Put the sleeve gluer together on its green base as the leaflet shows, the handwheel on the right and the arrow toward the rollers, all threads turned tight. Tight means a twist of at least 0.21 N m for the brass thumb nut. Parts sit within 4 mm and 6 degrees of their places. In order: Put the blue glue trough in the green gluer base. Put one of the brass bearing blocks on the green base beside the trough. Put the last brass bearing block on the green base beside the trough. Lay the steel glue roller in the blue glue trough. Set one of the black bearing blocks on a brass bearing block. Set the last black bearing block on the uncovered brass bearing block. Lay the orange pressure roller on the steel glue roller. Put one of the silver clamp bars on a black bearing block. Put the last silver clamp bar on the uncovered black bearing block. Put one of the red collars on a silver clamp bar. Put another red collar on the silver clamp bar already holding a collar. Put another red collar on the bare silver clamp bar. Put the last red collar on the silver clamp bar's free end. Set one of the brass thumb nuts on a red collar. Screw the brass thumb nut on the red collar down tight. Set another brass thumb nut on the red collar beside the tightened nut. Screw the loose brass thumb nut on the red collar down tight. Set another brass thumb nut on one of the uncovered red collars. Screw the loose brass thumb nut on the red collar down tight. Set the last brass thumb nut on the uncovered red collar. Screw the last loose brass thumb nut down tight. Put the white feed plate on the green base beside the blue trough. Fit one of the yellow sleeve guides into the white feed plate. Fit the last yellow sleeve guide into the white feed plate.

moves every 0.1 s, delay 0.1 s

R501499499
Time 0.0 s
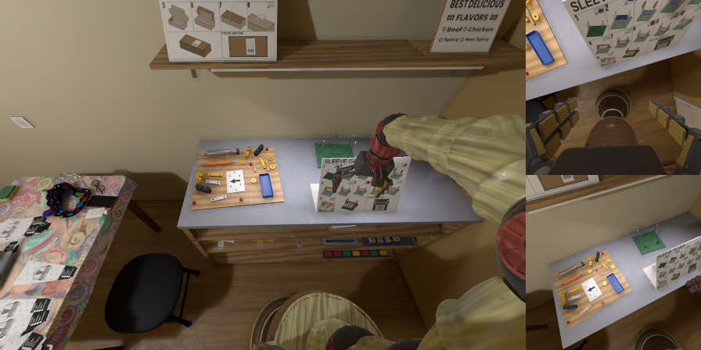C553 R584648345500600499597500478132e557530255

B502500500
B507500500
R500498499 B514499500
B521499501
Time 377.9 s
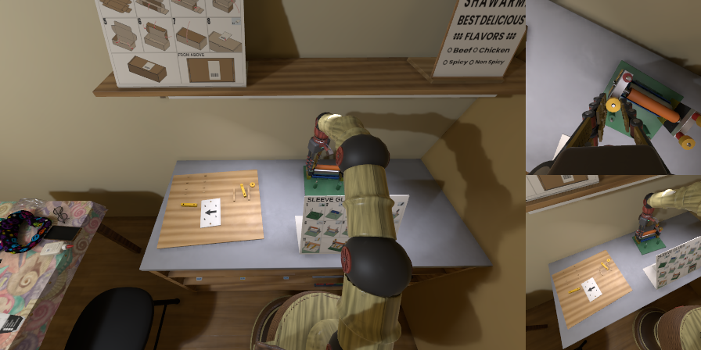C553 R569700421500600499593500537027e559583326

R499498497500553500500
R499498497500553501500
R499498497500553501500
R499498497500553501500
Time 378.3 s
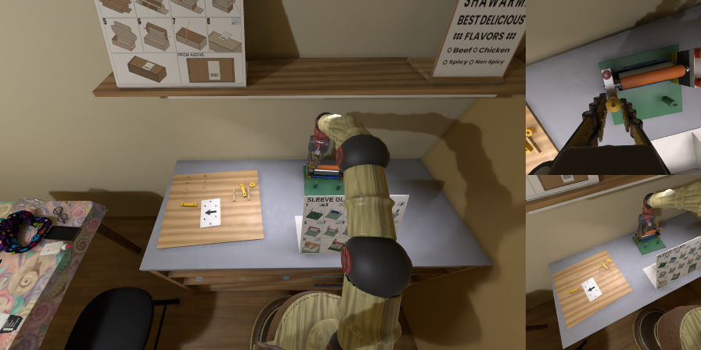C553 R569700421500600500594500466027e559583325

R499498497500553501500
R499498497500552501500
R499498497500545501500
R499498497500537501500
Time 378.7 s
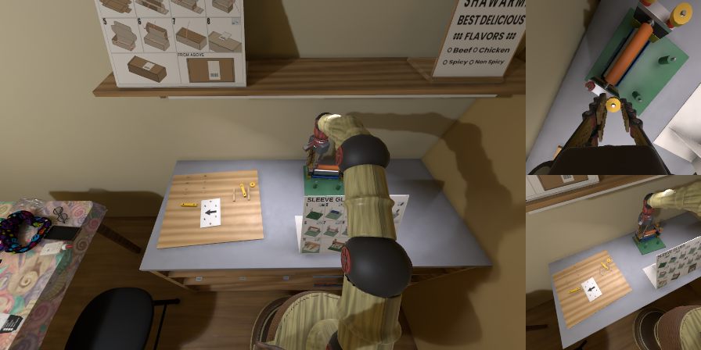C553 R569700421500600500547499412027e559583325

R499498497500532501500
R499498497500529501500
R499498497500519501500
hold
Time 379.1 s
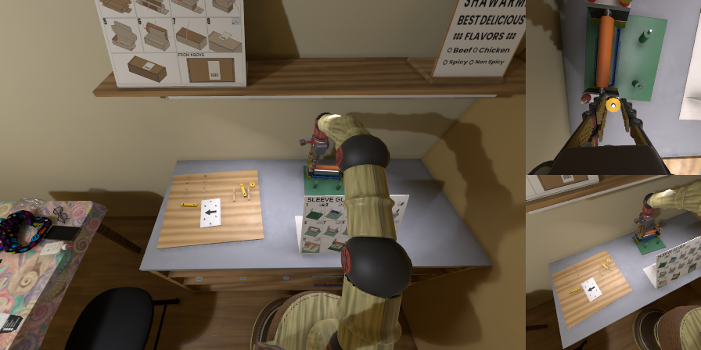C553 R569701421500600500503500400027e559583325

hold
hold
R499498497500508501500
R499498497500513501500
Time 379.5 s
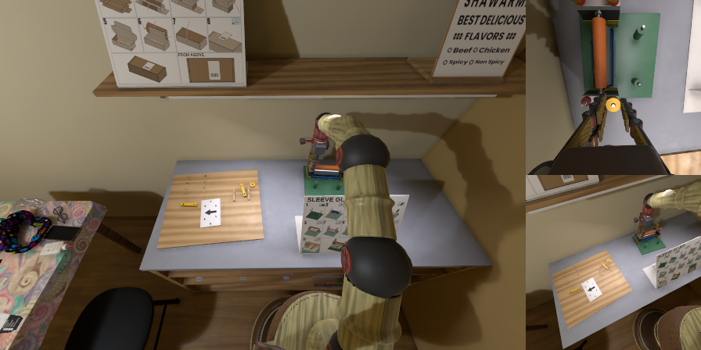C553 R569701421500600500497500400027e559583325

R500498497500511501500
hold
hold
R500498497499508501500
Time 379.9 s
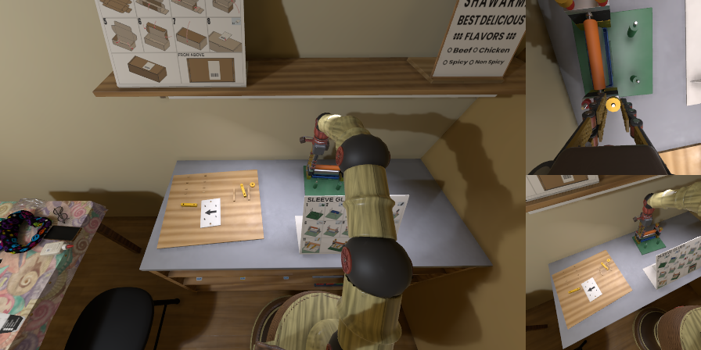C553 R569701421500600500486500401027e559583325

R500498497499513501500
R500498497499511500500
hold
R500498497
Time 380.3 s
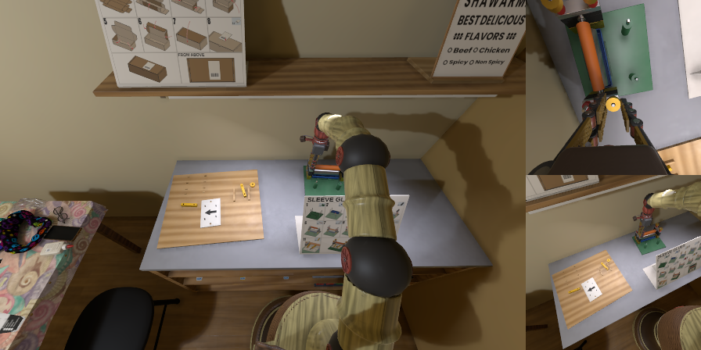C553 R569700421500600500476500403027e559583326

R500498497500502501500
hold
hold
R500498497500501500511
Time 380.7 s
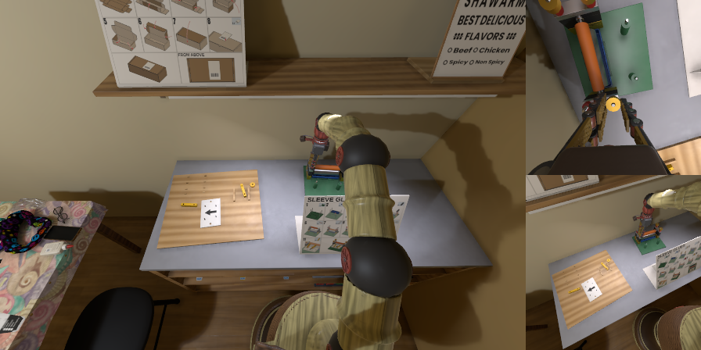C553 R569700421500600500475500403027e560583325

hold
hold
hold
hold
R501498499500501500500
